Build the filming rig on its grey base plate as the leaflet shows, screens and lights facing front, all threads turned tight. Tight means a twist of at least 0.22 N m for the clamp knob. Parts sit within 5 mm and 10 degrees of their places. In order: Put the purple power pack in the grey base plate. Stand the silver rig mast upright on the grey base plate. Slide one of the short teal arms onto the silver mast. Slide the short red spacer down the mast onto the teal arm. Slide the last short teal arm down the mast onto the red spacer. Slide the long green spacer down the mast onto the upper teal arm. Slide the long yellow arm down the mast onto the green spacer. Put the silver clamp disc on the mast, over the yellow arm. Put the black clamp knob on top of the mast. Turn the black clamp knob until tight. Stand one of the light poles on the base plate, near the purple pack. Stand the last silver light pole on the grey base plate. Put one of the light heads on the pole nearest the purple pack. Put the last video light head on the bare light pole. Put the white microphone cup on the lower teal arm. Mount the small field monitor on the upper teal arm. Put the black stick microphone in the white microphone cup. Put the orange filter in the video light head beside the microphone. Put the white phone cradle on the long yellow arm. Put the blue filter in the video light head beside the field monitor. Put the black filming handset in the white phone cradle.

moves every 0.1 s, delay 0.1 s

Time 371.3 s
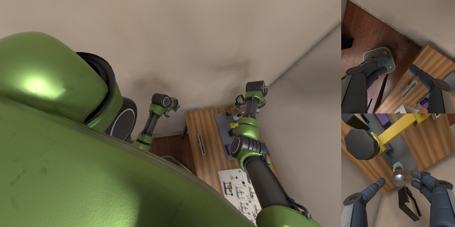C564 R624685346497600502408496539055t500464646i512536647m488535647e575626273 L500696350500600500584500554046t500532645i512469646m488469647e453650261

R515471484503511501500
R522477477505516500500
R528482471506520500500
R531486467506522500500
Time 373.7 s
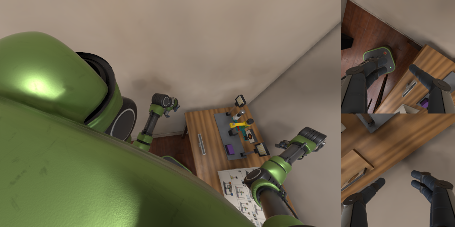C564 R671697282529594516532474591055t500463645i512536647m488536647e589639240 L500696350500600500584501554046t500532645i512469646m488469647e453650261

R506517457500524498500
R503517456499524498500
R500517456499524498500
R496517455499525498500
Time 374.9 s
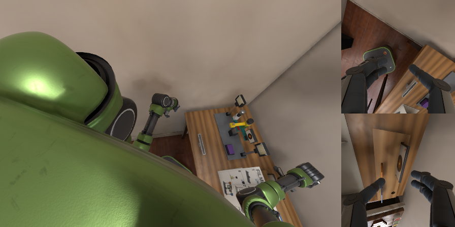C564 R663717234535592480590473533055t500463645i512536647m488536647e580646224 L500696350500600500584501554046t500532645i512469646m488469647e453650261

R481511474498514500500
R488507483499509500500
R493504490499505500500
hold
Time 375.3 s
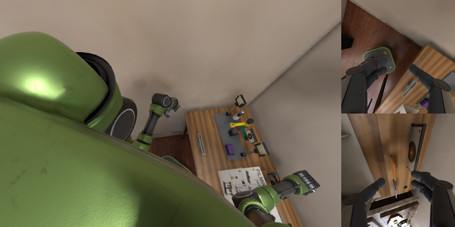C564 R657721225531591473595473519055t500463645i512536647m488536647e575648221 L500696350500600500584501554046t500532645i512469646m488469647e453650262

R498500498
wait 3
R499499500
hold
R499499501
hold
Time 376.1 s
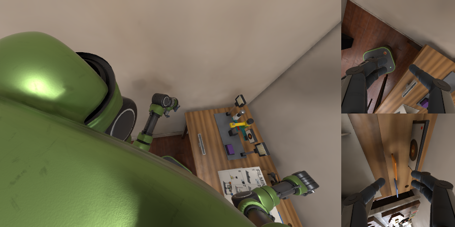C564 R657722224531591472595474518055t500463645i512536647m488536647e575648221 L500696350500600500584501554046t500532645i512469646m488469647e453650262

R498499501
hold
hold
hold
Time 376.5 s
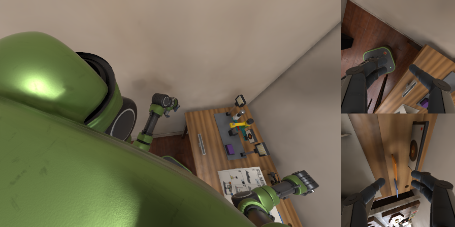C564 R656722225531591472595474518055t500463645i512536647m488536647e574648221 L500696350500600500584501554046t500532645i512469646m488469647e453650261

R500501499500501501500t500504500i500496500m500496500
R501503499499501503500t500512500i500488500m500488500
R501504498499502504500t500512500
R501505498499502505500t500512500i500488500m500488500
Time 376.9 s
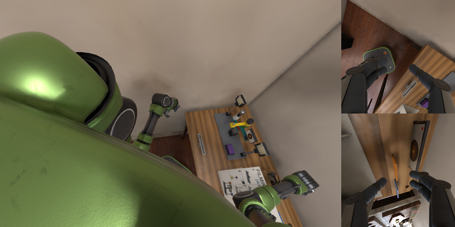C564 R657722225529591471595475517043t500469646i512530647m488530647e576648221 L500696350500600500584501554046t500532645i512469646m488469647e453650262

R501505498499502505500t500504499i500497499m500497499
R501506498499502504500t500512496i500491497m500491497
R502509497498502504500t500503499i500498499m500498499
R503512496498502504500t500511497i500491498m500491498
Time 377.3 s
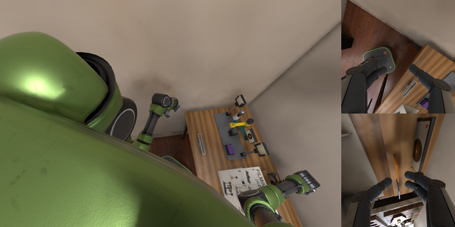C564 R657725224523592469597481515023t500481644i512520645m488520645e580646222 L500696350500600500584501554046t500532645i512469646m488469647e453650261

R503516494499502504500t500497502i500501502m500501502
R503519493t500503499i500498500m500498500
R503518494t500494503i500503502m500503502
R501514495
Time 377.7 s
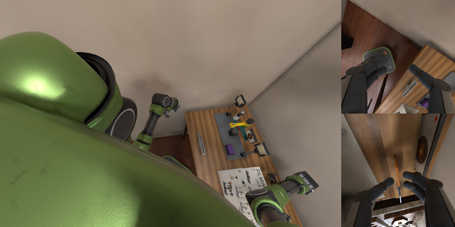C564 R658731222518593467598485514018t500483644i512518646m488518646e587644223 L500696350500600500584501554046t500532645i512469646m488469647e453650261

R501507497500500500500t500496502
R499503498
hold
hold
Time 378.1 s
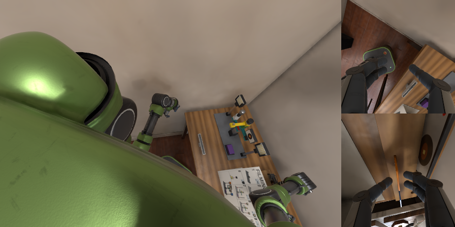C564 R659734221518593467598486514023t500479646i512520647m488519647e590642224 L500696350500600500584501554046t500532645i512469646m488469647e453650261

hold
Rt500506500i500495500m500495500
R500500499
Rt500506500i500495500m500495500
Rt500506500i500494500m500495500
Rt500506500i500495500m500495500
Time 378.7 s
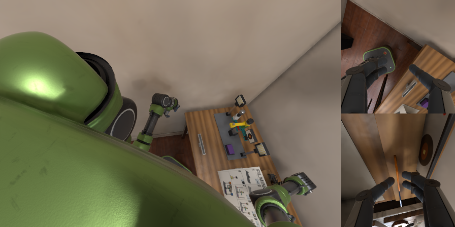C564 R659734221518593467598486514014t500484646i512516647m488515647e590642224 L500696350500600500584501554046t500532645i512469646m488469647e453650261

Rt500506500i500494500m500495500
Rt500506500i500494500m500494500
Rt500505500i500494500m500494500
Rt500502499i500497499m500499499
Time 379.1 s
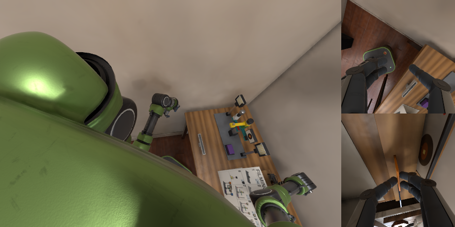C564 R659734221518593467598486514003t500490646i512510647m488511647e590642224 L500696350500600500584501554046t500532645i512469646m488469647e453650261

R499498500t500511494i500492496m500492496
R498492500t500520488i500485492m500485492
R499484500t500526484i500480490m500480490
R500476498500499500500t500524485m500480490
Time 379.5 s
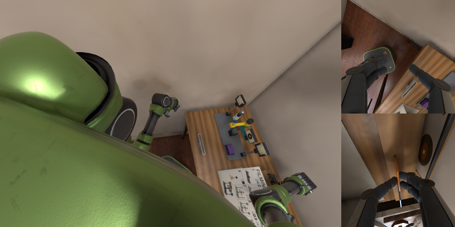C564 R659733221518593467598486514000t500493645i512508647m488509646e590642223 L500696350500600500584501554046t500532645i512469646m488469647e453650261

R502471495500498500500i500480490
R506473489500494500500t500523486
R511477484500490500500
R514484484500485499500
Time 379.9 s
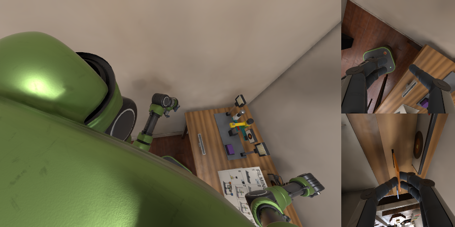C564 R660725219519593468598486516000t500494644i512508646m488509646e586644222 L500696350500600500584501554046t500532645i512469646m488469647e453650261

R514488489500481499500
R510489501500478499500
R506487514500477499500
R501484526500476499500
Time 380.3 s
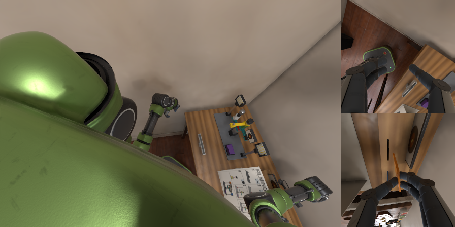C564 R665720216526593473592485536000t500494644i512508646m488509646e584645221 L500696350499600500584501554046t500532645i512469646m488469647e453650262

R497482533501476498500
R495481537501476498500
R494481538501476498500
R495481539500476498500
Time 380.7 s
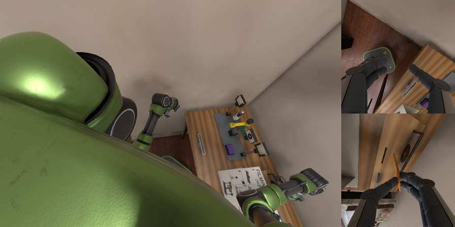C564 R666714226534592482578483560000t500494644i512508646m488509646e578647222 L500696350499600500584501554046t500532645i512469646m488469647e453650261

R496481538500475499500
R496481538500475498500
R496481538500476498500
R495481539500476498500
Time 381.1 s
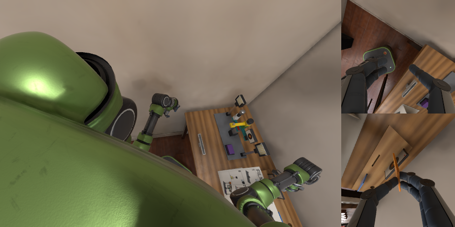C564 R665709238539592492560482578000t500494644i512508646m488509646e574648224 L500696350500600500584501554046t500532645i512469646m488469647e453650261

R496480539500476498500
R496480539500476498500t500522487i500480489
R496480540500476498500
R496480540500476498500
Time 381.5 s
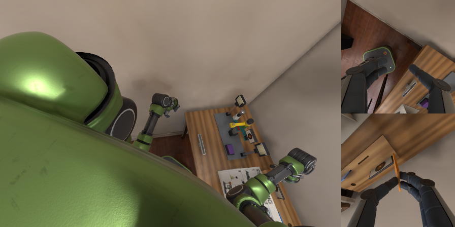C564 R664701254541591505531481593000t500494644i512508646m488509646e571649226 L500696350500600500584501554046t500532645i512469646m488469647e453650261

R496480540500476498500
R496480541500476498500
R496480541500476498500
R496479542499475498500
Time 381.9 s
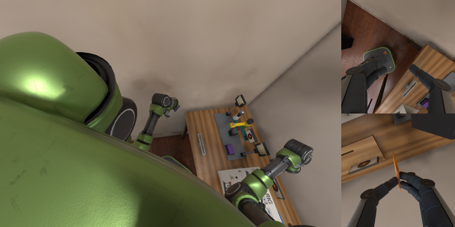C564 R663696266541590515506481598000t500494644i512508646m488509646e570649228 L500696350500600500584501554046t500532645i512469646m488469647e453650261

R496478542499475498500
R496478542499476498500
R496478543499476498500
R496478544499476498500
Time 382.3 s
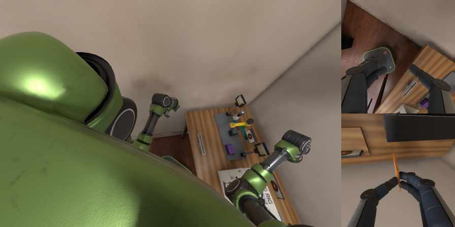C564 R662689282537590525477483596000t500494644i512508646m488509646e571648231 L500696350500600500584501554046t500532645i512469646m488469647e453650261

R497478544499476498500
R496478544499476498500m500479489
R496477545499476498500
R496477546499476498500
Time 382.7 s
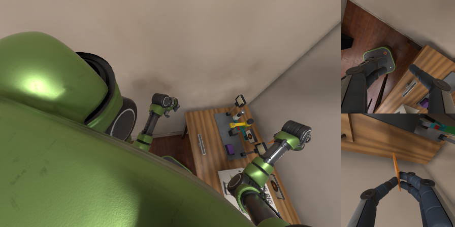C564 R661680299529589534447485584000t500494644i512508646m488509646e574646237 L500696350500600500584501554046t500532645i512469646m488469647e453650261

R496477547499476498500
R494477547498476498500
R491478546498476499500
R486480545498476499500
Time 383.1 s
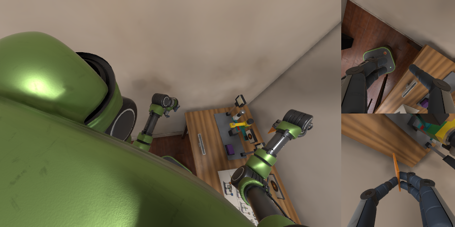C564 R659673316520590539425488565000t500494644i512508646m488509646e578642244 L500696350500600500584501554046t500532645i512469646m488469647e453650261

R481482544498475499500
R475484544498475499500
R471485543498476499500
R469485543498476499500
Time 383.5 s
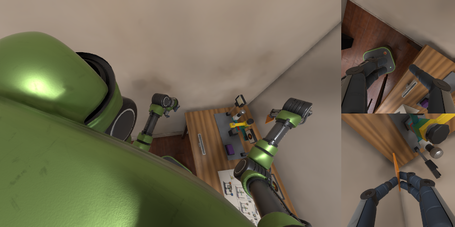C564 R653667331509591541409491541000t500494644i512508646m488509646e580639251 L500696350500600500584501554046t500532645i512469646m488469647e453650261

R468486543497476499500
R467486544497476500500
R467486544497476500500
R467486544498477500500
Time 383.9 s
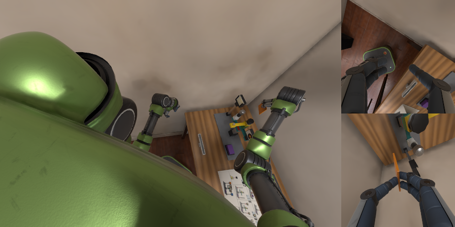C564 R643662347499592538401493514000t500494644i512508646m488509646e580635259 L500696350500600500584501554046t500532645i512469646m488469647e453650261

R467487544498479500500
R469491540499483501500t500521488i500479489
R473496535499487501500
R480502525
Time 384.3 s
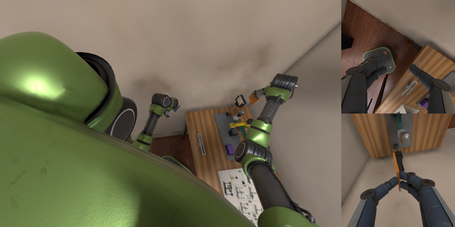C564 R631658362489593534401492489000t500493644i512508646m488509646e580628268 L500696350500600500584501554046t500532645i512469646m488469647e453650261

R487506516500496500500
R492506508
R497504503
hold
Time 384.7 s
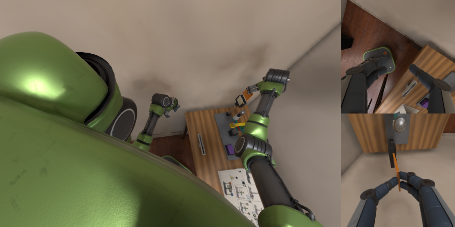C564 R626660369486594532402492482000t500493644i512508646m488509646e579625272 L500696350500600500584501554046t500532645i512469646m488469647e453650260

hold
hold
R499499499
hold
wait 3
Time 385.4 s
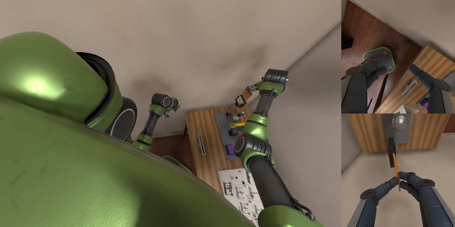C564 R625660370486594532402492481000t500493644i512508646m488509646e579625273 L500696350500600500584501554046t500532645i512469646m488469647e453650261

hold
R500499498
R500499497
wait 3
R499506499499501502500
R499512499499501504500
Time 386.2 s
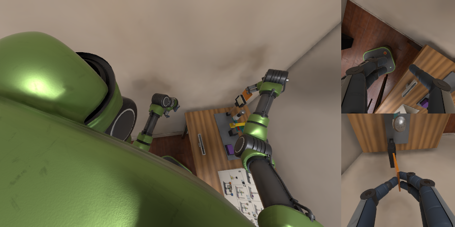C564 R626660370486594532402492481000t500493644i512508646m488509646e579625272 L500696350500600500584501554046t500532645i512469646m488469647e453650261

R499513499499501504500
R499510498500501503500
R499508498
R499507498500500501500
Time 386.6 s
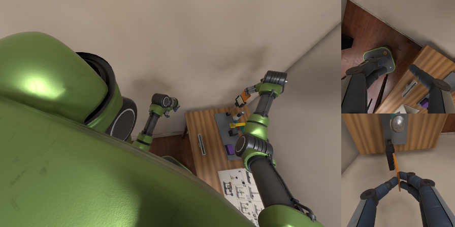C564 R625664370483593532402488483000t500493644i512508646m488509646e579625273 L500696350500600500584501554046t500532645i512469646m488469647e453650261

R500506499
R500505499
R501504499
R501504499
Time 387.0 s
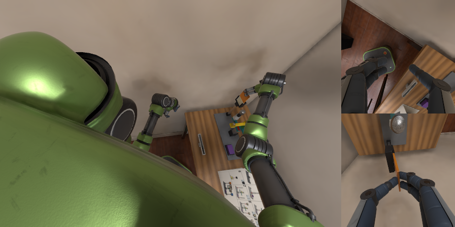C564 R625667370482593532402487483000t500493644i512508646m488509646e579625272 L500696350500600500584500554046t500532645i512469646m488469647e453650261

R501504499
R501504499
R500504499
R500506499
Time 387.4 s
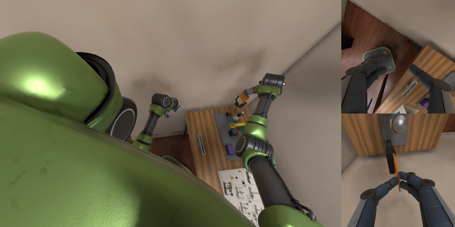C564 R626669370482593532402487483000t500493644i512508646m488509646e580625272 L500696350500600500584501554046t500532645i512469646m488469647e453650261

R499514498
R499522498
R499526498
R499525499
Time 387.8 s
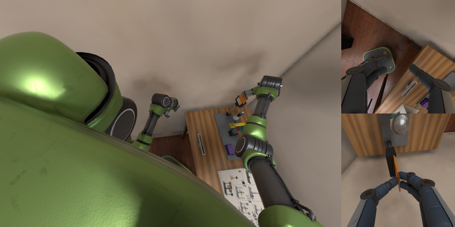C564 R626673370482593532402487483000t500493644i512508646m488509646e579625272 L500696350500600500584500554046t500532645i512469646m488469647e453650261

R499519499
R498512499500500499500
R498505498t500521489i500479488m500479489
hold
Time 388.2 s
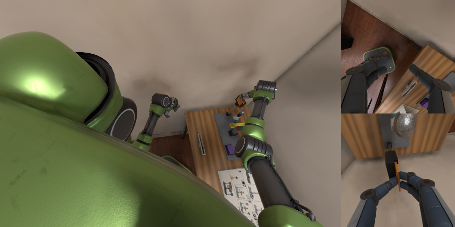C564 R625681370482593531402487483000t500493644i512508646m488509646e579626272 L500696350500600500584501554046t500532645i512469646m488469647e453650261

hold
hold
hold
Rt500511495i500489495m500489495
R499499499t500499500i500499500m500499500
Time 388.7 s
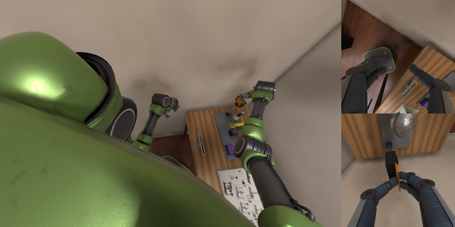C564 R625681370482593531402488483000t500493645i512508646m488508646e579626272 L500696350500600500584500554046t500532645i512469646m488469647e453650261

Rt500498500i500501500m500501500
Rt500498500i500503500m500503500
Rt500497500i500504500m500504500
R500499498t500492500i500508500m500508500
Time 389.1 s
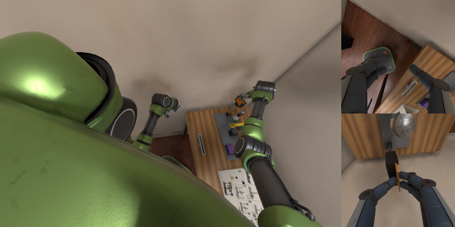C564 R625681370482593531402487483003t500490645i512510646m488511646e579626272 L500696350500600500584501554046t500532645i512469646m488469647e453650261

R500492496t500491500m500508500
R501484493m500505500
R502476490500501500500i500503500
R503471487501502501500
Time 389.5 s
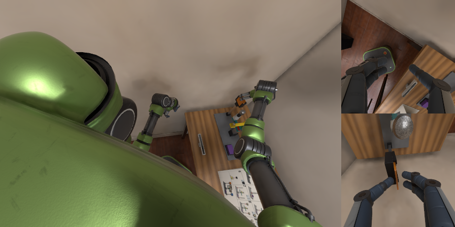C564 R625678368483593531402488483018t500482645i512517646m488518646e579627271 L500696350500600500584501554046t500532645i512469646m488469647e453650261

R504471486501505503500
R506474484501509505500
R509480483501513507500
R512485482501517509500
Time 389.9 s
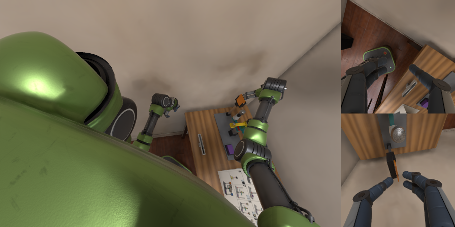C564 R627669364482592534402484490020t500481645i512518646m488518646e579628268 L500696350500600500584500554046t500532645i512469646m488469647e453650261

R514489482501519511500
R514490482501521511500
R514491482502521512500
R513491482502521511500
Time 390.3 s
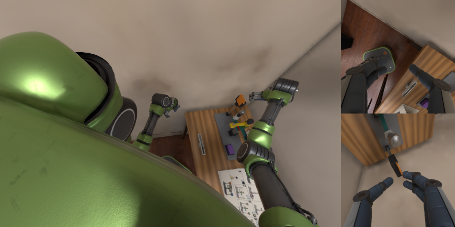C564 R632665358479589540405472512020t500481645i512518646m488518646e582629266 L500696350500600500584501554046t500532645i512469646m488469647e453650261

R513492482502521511500
R512492483501519510500
R511493486501517509500
R508495489501513507500
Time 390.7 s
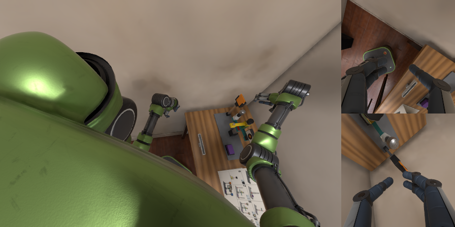C564 R636662353478585547415460533020t500481645i512518646m488518646e585629264 L500696350500600500584500554046t500532645i512469646m488469647e453650261

R505497493500508505500
hold
hold
R499499499
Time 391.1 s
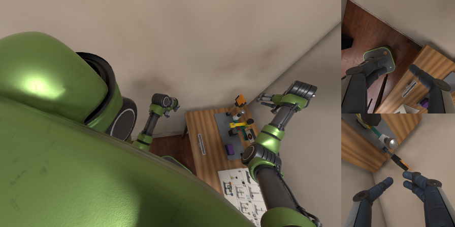C564 R638662351478584550421455541020t500481645i512518646m488518646e586629263 L500696350500600500584501554046t500532645i512469646m488469647e453650261

hold
hold
B498497495
B492490482
B483480465
